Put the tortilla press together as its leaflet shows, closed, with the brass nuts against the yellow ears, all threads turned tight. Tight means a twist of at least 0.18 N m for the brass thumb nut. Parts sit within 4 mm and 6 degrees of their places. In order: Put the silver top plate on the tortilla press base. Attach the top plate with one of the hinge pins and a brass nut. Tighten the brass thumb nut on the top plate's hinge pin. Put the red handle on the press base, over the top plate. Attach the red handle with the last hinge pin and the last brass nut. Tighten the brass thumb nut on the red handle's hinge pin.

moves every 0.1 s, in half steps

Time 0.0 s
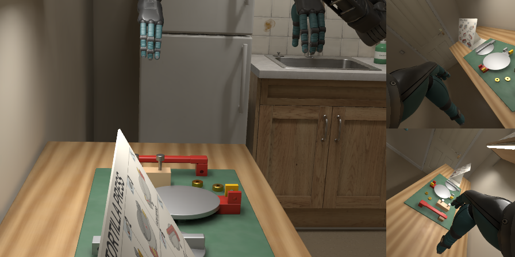C515 R476551636500600499507499400096t515488623i521606624m504606625r487607622e417445701 L565539602500600500493500600096t515512623i521394624m504394625r487393622e632531674

hold
B500500496
B500500486
B500500473
B500500459
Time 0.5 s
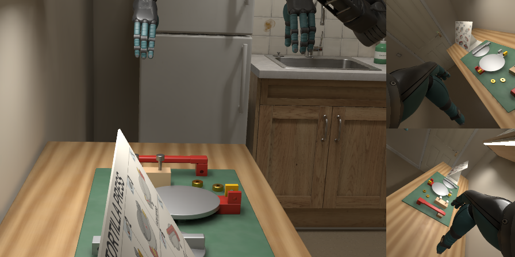C515 R471551640500600499502499400096t515488623i521606624m504606625r487607622e415445706 L558539601500600500498500600096t515512623i521394624m504394625r487393622e629531671

B500500447
B500500438
B500500431
B500500426
B500500424
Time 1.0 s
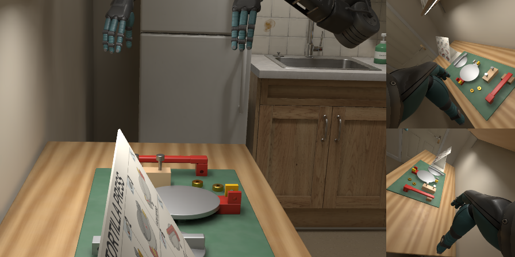C515 R450551663500600499477499403096t515488623i521606624m504606625r487607622e413445739 L525539604500600500523500597096t515512623i521394624m504394625r487393622e612531655

B500500425
B500500429
B500500435
B500500444
B500500455
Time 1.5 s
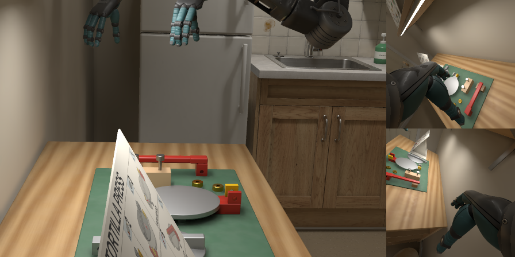C515 R436551689500600499455499411096t515488623i521606624m504606625r487607622e418445774 L495539614500600500545500589096t515512623i521394624m504394625r487393622e590531642

B500500468
B500500481
hold
hold
hold
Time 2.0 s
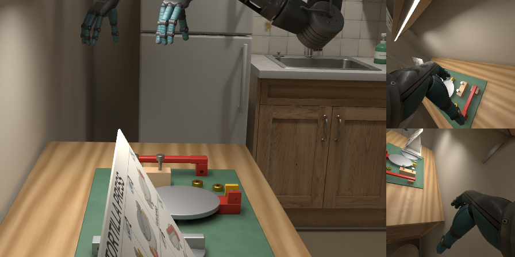C515 R434551695500600499451499413096t515488623i521606624m504606625r487607622e421445782 L489539617500600500550500587096t515512623i521394624m504394625r487393622e584531640

hold
hold
R507512492494496505500 L518518506493506501500
R513524485489492511500 L537538515488512501500
R521534481484488515500 L552554521486514501500
R517534476484486518500 L550554519482514504500
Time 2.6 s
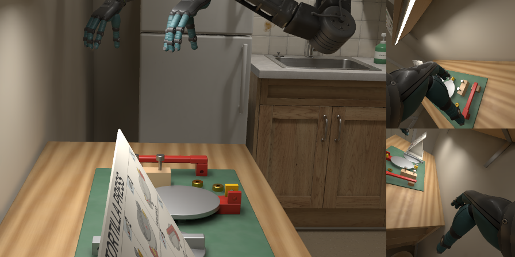C515 R436555692493599492456490411096t515488623i521606624m504606625r487607622e418457785 L495546619498600493555507583096t515512623i521394624m504394625r487393622e595534642

R523536474484486518500 L556558523481516502500
R529538472485486519500 L562562525478518502500
R537538469488482520500 L568566528474518500500
R547540466489480521500 L573570532473518498500e607490523
R558540460490476520500 L575572535472520497500e607482526
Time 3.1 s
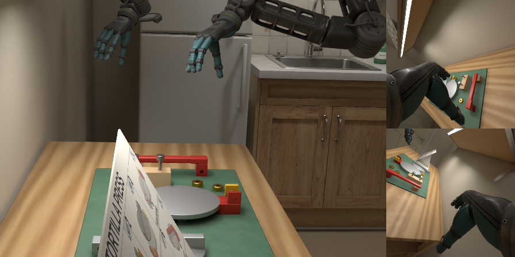C515 R444565684478595477474472408096t515488623i521606624m504606625r487607622e425495796 L512562625495596472567524570096t515512623i521394624m504394625r487393622e622536648

R570538453493474521500 L581574538469520496500e602476530
R582534449499472518500 L582572543468518495500
R596532448504470515500 L583566544465518491500
R605526446507466512500 L578558548465516487500
R614522444510464510500 L577552549465514484500
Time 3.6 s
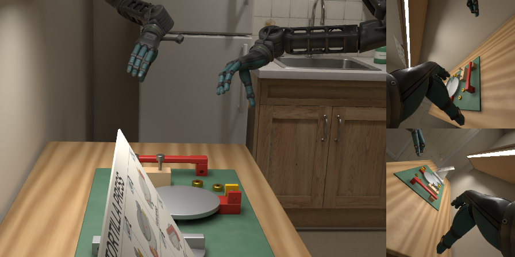C515 R467574670470591471504470405096t515488623i521606624m504606625r487607622e438525788 L534580636494584445580537548096t515512623i521394624m504394625r487393622e645530657

R619516445515464506500 L571542549468512482500
R625510446518464501500e528558399 L565532548470510478500e526490520
R625504446520462497500 L556520545472506477500e515496516
R622500448522464493500 L547510544475504474500
R620498452523466490500 L540500542479504473500
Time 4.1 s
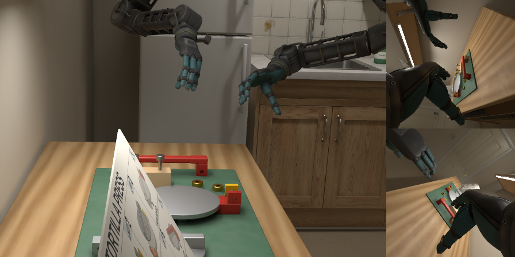C515 R500577655478595477536486408096t515488623i521606624m504606625r487607622e447540761 L551587648503566425590531531096t515512623i521394624m504394625r487393622e652528663

R615496456523468490500 L534494540483504472500
R606492460520470490500 L527488535485502474500
R597490465519472488500 L523486533488502474500
R585492469517476486500 L515482529490502475500
R578492470515478486500 L512480526492500476500
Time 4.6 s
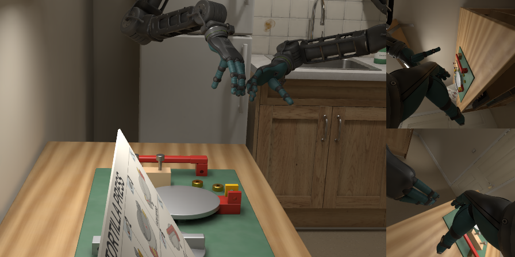C515 R528575645492599492559498419096t515488623i521606624m504606625r487607622e459544735 L558583656515553417596512525096t515512623i521394624m504394625r487393622e653529667

R573492473513480487500 L511480524493500478500
R566492477513484490500 L509482521495500481500
R539494485508490494500 L504490512499500488500
R513498495 L501496504499500496500
hold
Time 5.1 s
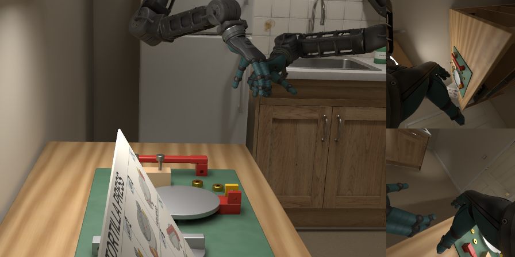C515 R542574641500600500568500427096t515488623i521606624m504606625r487607622e466543724 L560579661522547415597500525096t515512623i521394624m504394625r487393622e652531670

hold
hold
B503502498
B508505494
B514509490
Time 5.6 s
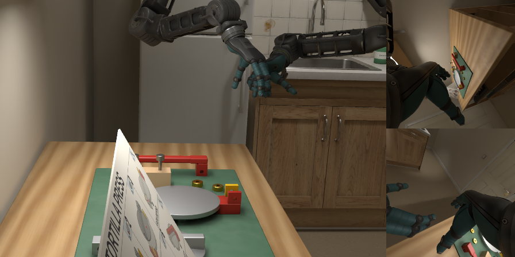C515 R541574640500600500567500426096t515488623i521606624m504606625r487607622e466543723 L560579659522547414597500524096t515512623i521394624m504394625r487393622e652531667

B519514486
B524518481
B530521477
B535525474
B538529471
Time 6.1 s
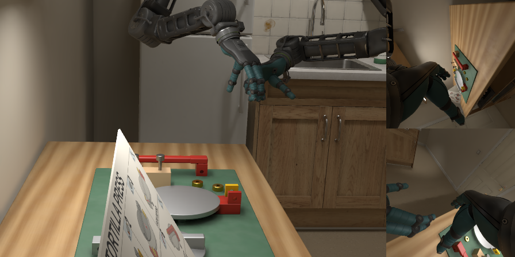C515 R536574624500600500562500421096t515488623i521606624m504606625r487607622e467543713 L556579642515547413599500517096t515512623i521394624m504394625r487393622e648531643

B542533467
B545538464
B547542462
B548545460
B549548458
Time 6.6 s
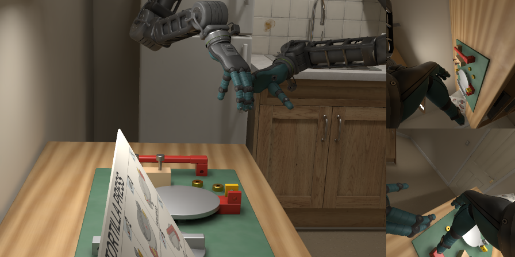C515 R526574595500600500551500414096t515488623i521606624m504606625r487607622e470543693 L548579610503547412600500504096t515512623i521394624m504394625r487393622e640531600

B549552457
B549555457
B548556456
B545558456
B542559457
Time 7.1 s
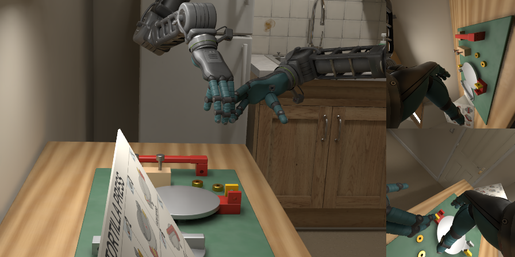C515 R515574562500600500536500407096t515488623i521606624m504606625r487607622e476543668 L539579574489547412599500487096t515512623i521394624m504394625r487393622e628531548

B540558458
B537557459
B533556460
B529554462
B526551465
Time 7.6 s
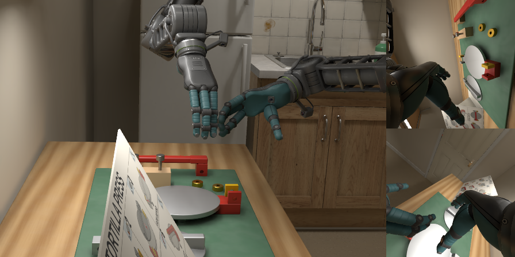C515 R506574534500600500521500402096t515488623i521606624m504606625r487607622e483543644 L532579541476547415596500473096t515512623i521394624m504394625r487393622e616531503

B523547469
B519542472
B515537475
B513532478
B510527482
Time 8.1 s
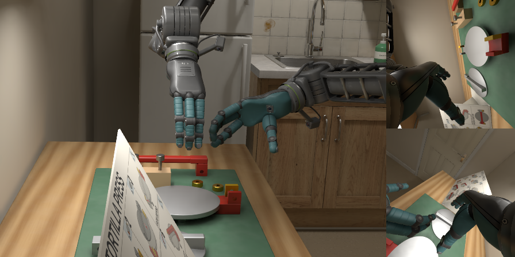C515 R500574516500600500511500401096t515488623i521606624m504606625r487607622e489543628 L527579521467547418593500463096t515512623i521394624m504394625r487393622e607531474

R498500501 B507521486
B505514491
B503507495
hold
hold
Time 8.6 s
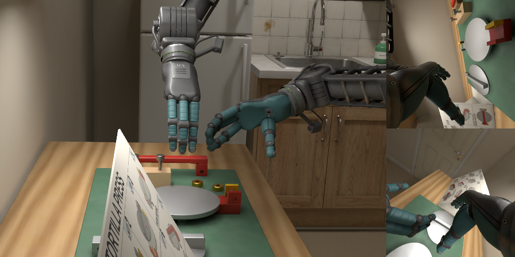C515 R499574511500600500508500400096t515488623i521606624m504606625r487607622e491543623 L525579515465547419592500460096t515512623i521394624m504394625r487393622e604531466

hold
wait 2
Lm500501500
Li498500500m500515500r500508501
Li496500500m500547485r500538496
Li495500500m501555465r502563471
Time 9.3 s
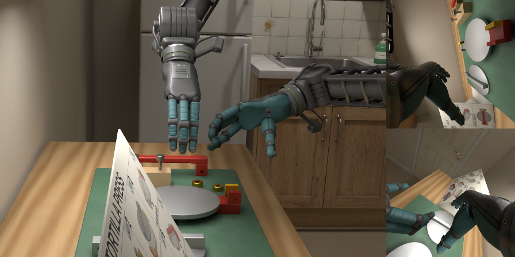C515 R499574511500600500508500400096t515488623i521606624m504606625r487607622e491543624 L525579515465547419592500460092t515512623i519394624m504415624r487407623e604531466

Lm502541453r502553450
Li498500500m502517465r503527454
Lr501504473
Lm501501495r500500491
Lr500499496
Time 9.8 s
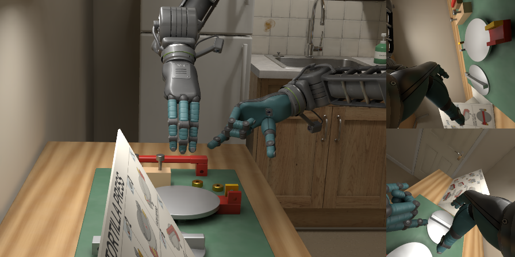C515 R499574511500600500508500400096t515488623i521606624m504606625r487607622e491543623 L525579515465547419592500460072t515512623i515395624m506456575r490460568e604531466

R498506497t500511501i500489501m500488500r500488500 Lt500489501i500511501r500500498
R494514492
R489528483t500514501i500487500m500488500r500489500 Lt500486501i500513501
R483544472t500512500i500489500m500488500r500489500 Lt500488500i500513500
R479556466t500512500i500488500m500488500r500488500 Lt500487500i500513500
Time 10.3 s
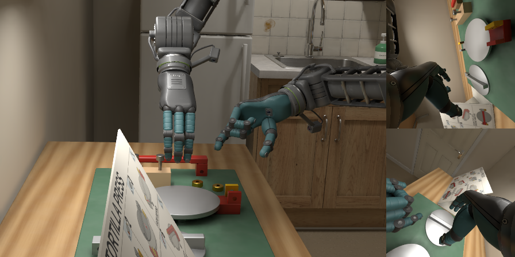C515 R496580508500600500508500400072t515504625i521590625m504591625r488592622e491543621 L525579515465547419592500460048t515497625i515411625m507456575r490460566e604531466

R476562463500502500500t500512500i500488500m500488500r500488500 Lt500487500i500512500
R475566461t500503500i500498500m500499500r500494500 Lt500488500i500512500
R475566461t501513499i500493500m500497500r500494500 Lt500490500i500505500
R476562463t500503500i500497500m500496500 Lt500493500i500505500
R477560464t500502500 Lt500498500i500503500
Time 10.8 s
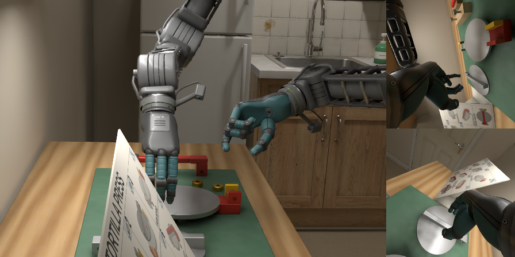C515 R490597498500600501507501400045t516519624i521577625m504580625r488578622e493542611 L525579515465547419592500460024t515480624i516426625m507456575r490460566e604531466

R482550471t500506499i500495499m500497499e496484462 Lt500502500i500501500
R487534480500502500500t500499500i500501500m500499500e488482474 Lt500494499i500507499m500500498r500500499
R489520489i500501500e491488485 Lt500499500i499500500m500500499r500499500
Re498496494 Lt500494499i500506499m500500499r500500499
Lt500501500i500498500m500500501r500500501
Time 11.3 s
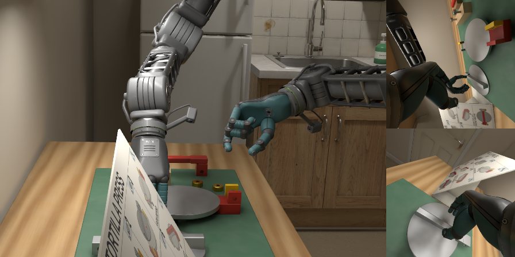C515 R486605493500600501507501400045t515517624i521577625m504578625r488578622e492539604 L525579515465547419592500460018t515477624i515430625m507456574r490459566e604531466

hold
hold
hold
hold
R500512500
R500524500498500501500e495494494
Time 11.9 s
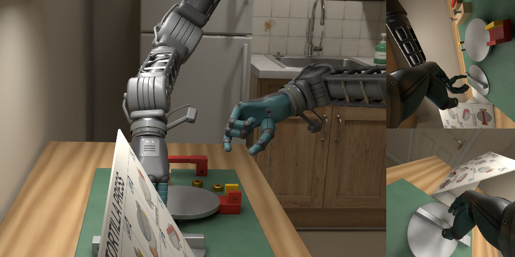C515 R486606493500600500506500400046t515517624i521577625m504578625r488578622e492539604 L525579515465547419592500460020t515477624i515429625m507456574r490460566e604531466

R502534499e490490490
R499538498e490488487
R500538500e495492487
R500528500e497492487
R500518500e497494490
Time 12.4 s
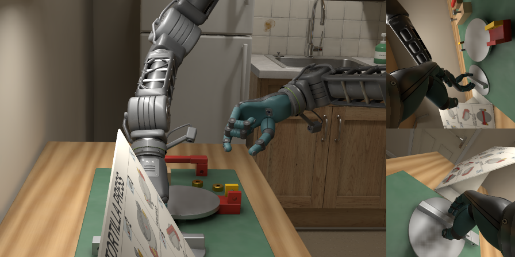C515 R486615493499600500506500400046t515517624i521577625m504578625r488578622e491536601 L525579515465547419592500460020t515477624i515429625m507456574r490460566e604531466

R499510498e495494494
R500506500e496496498
hold
hold
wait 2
Rt500505500i500495500m500495500r500495500
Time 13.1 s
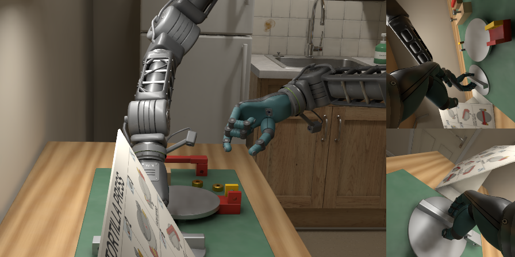C515 R486616492499600499506500400046t515517624i521577625m504577625r488578622e490535600 L525579515465547419592500460020t515477624i515429625m507456574r490460566e604531466

hold
Ri500495500m500495500r500495500
Rt500504500i500495500m500495500r500495500
Rt500504500i500495500m500495500r500495500
Rt500505500i500495500m500495500r500495500
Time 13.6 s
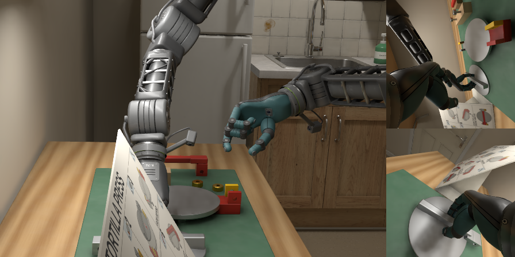C515 R486616492499600500506500400034t515521625i521570625m504570625r488569622e490535600 L525579515465547419592500460020t515477624i515429625m507456574r490460566e604531466

Rt500505500i500495500m500495500r500495500
Rt500506500i500495500m500495500r500495500
Rt500507500i500495500m500495500r500495500
Rt500507499i500495500m500495500r500495500
Rt500508499i500499500m500500499r500499500
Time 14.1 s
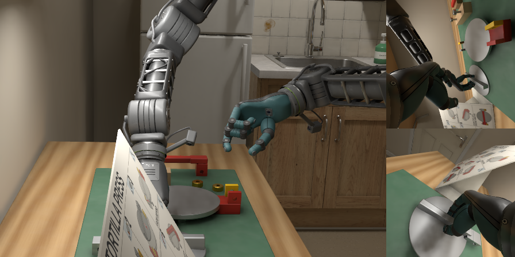C515 R486616492499600500507500400021t515526625i521563626m504563626r488563622e490535600 L525579515465547419592500460020t515477624i515429625m507456574r490460566e604531466

Rt500507500i500501500m500501500
hold
Rt500505500
Rt500506500
Rt500506498i500496499m500498499r500498499
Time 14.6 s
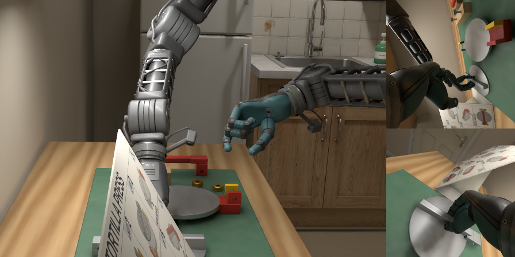C515 R486616492499600500507500400017t515532625i521564626m504564626r487563622e490535600 L525579515465547419592500460020t515477624i515429625m507456574r490460566e604531466

Rt501515495i500491497m500495498r500497499
Rt502523490i499486495m500492496r500495498
Rt502525490i499485495m500492497
hold
hold
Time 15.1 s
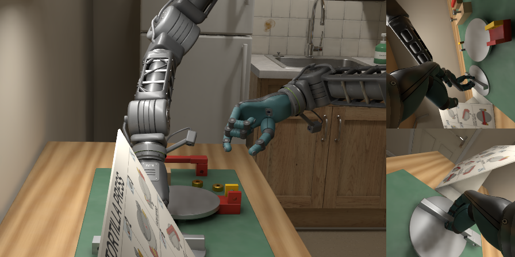C515 R486616492499600500507500400013t516535624i521562625m504562625r487562621e490535600 L525579515465547419592500460020t515477624i515429625m507456574r490460566e604531466

R498492501r501496499
R500480503e483494511
R502456509500500500500e472490522
R502434516500500500500
R507432538503500500500
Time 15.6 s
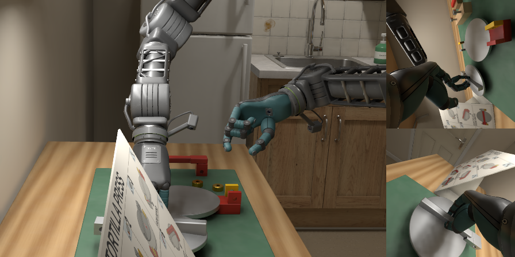C515 R487607496499600501506501400012t516535624i521563625m504562625r488561621e485534605 L525579515465547419592500460020t515477624i515429625m507456574r490460566e604531466

R508436559506500501500
R513454579508500501500
R515472590510500500500
R518490598512500499500
R518494598510500500500
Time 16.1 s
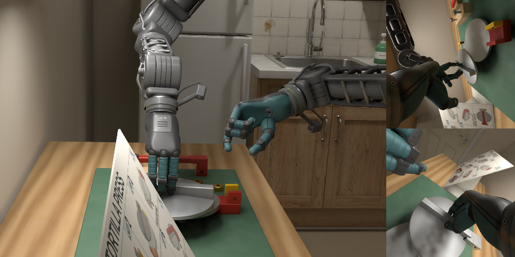C515 R491600519499600509506509401012t516535624i521563625m504562625r488561621e479535625 L525579515465547419592500460020t515477624i515429625m507456574r490460566e604531466

R517498593510500500500
R516500589510500500500
R514502573510500500500t500523490e495492555
R511504557e495492542
R505504536506500501500
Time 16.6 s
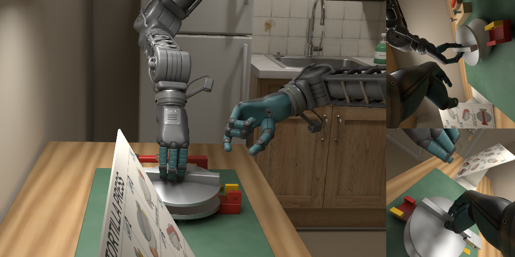C515 R494601539498599516506516401012t516535624i521563625m504562625r488561621e478534642 L525579515465547419592500460020t515477624i515429625m507456574r490460566e604531466

R503502523
R502500509
hold
hold
hold
hold
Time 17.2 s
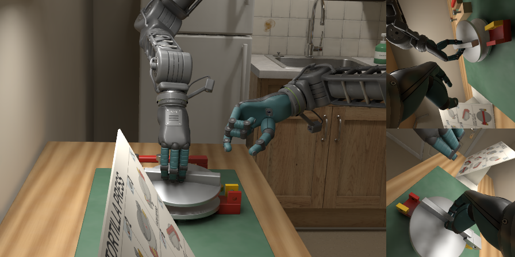C515 R495602542498599517506517402012t516535624i521563625m504562625r488561621e478534645 L525579515465547419592500460020t515477624i515429625m507456574r490460566e604531466

R498494501498490497500
R497494502498480494500t499523491i500484494m501493497
R496494501499484496500
hold
R502496499499500498500
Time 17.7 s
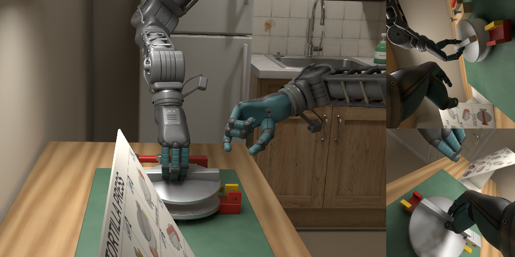C515 R494602542499599516516516403013t516535624i522562625m504562625r488562621e476532644 L525579515465547419592500460020t515477624i515429625m507456574r490460566e604531466

hold
hold
hold
R499500498501504502500
R499502498502508503500
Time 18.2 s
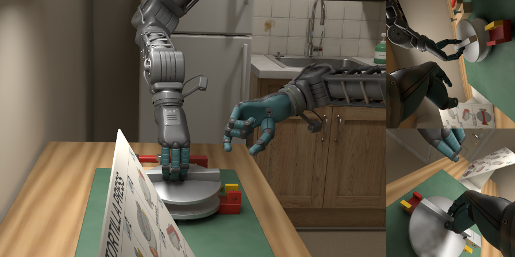C515 R495602542500599516515516402013t516535624i522562625m504562625r488562621e476532645 L525579515465547419592500460020t515477624i515429625m507456574r490460566e604531466

R500506500501508502500
R500508500
R500506497
R501500492
R501498492
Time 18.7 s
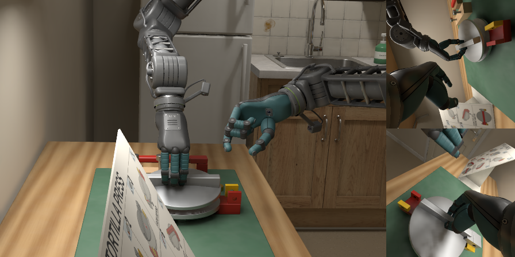C515 R495604541500599516511516402013t516535624i522562625m504562625r488562621e478533644 L525579515465547419592500460020t515477624i515429625m507456574r490460566e604531466

R499500496496500501500
R498504501487500500500
R499508508480500498500
R497510510482498499500
R499510508484498499500
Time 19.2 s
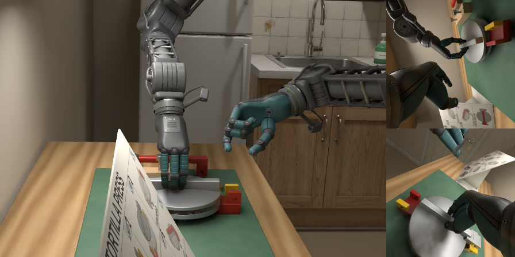C515 R495607542500600505512505401013t516534624i522562625m504562625r488561621e480534649 L525579515465547419592500460020t515477624i515429625m507456574r490460566e604531466

R499508506489500499500
R498508504494500499500
R498504501497500500500
hold
hold
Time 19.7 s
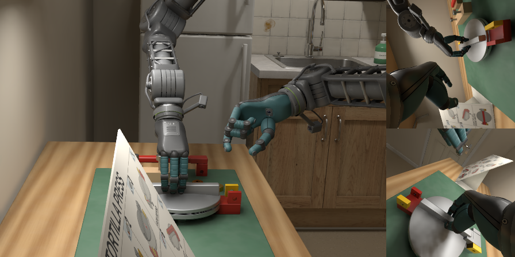C515 R494609542501600500512500401013t516534624i522562625m504562625r488561621e481534652 L526579515465547419592500460020t515477624i515429625m507456574r490460566e604531466

hold
hold
R499496498
R499500498501500502500
R499502498
R502502499
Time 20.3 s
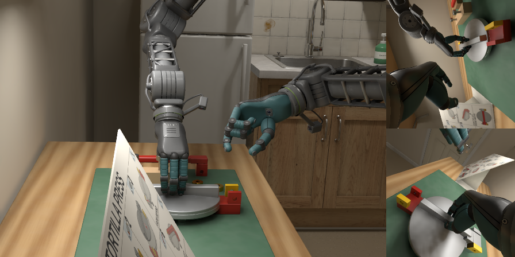C515 R494610542500600500512500401013t516534624i522562625m504562625r488561621e481534651 L525579515465547419592500460020t515477624i515429625m507456574r490460566e604531466

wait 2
R500502500t499518493i499489496m500495498r500498499
Rt500506498i500496499m500498499r500499500
Rt500499500i500501500m500501500r500501500
Rt500497500i500503500m500503500r500503500
Rt500496500i500505500m500505500r500505500
Rt499483500i500516500m500515500r500513500
Rt499481499i500512500m500512500r500511500
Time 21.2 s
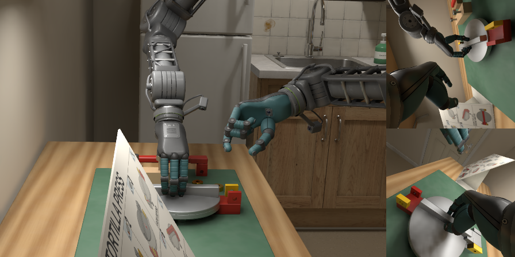C515 R494610542500600500512500401026t516528624i522569625m504569625r488568622e481534651 L525579515465547419592500460020t515477624i515429625m507456574r490460566e604531466

Rt499482499m500507500r500509500
Rt500493499i499503500
Rt500502500m500501500
hold
Rt500504500
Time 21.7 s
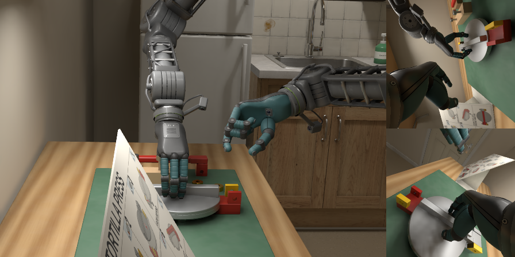C515 R494610542500600500512500401047t515515624i521578625m504576625r488577622e481534651 L525579515465547419592500460020t515477624i515429625m507456574r490460566e604531466

R500494500t500502500
R500472500t500501501i500500501m500500501
R500448500i500499500
R500436500i500498500
R500438500
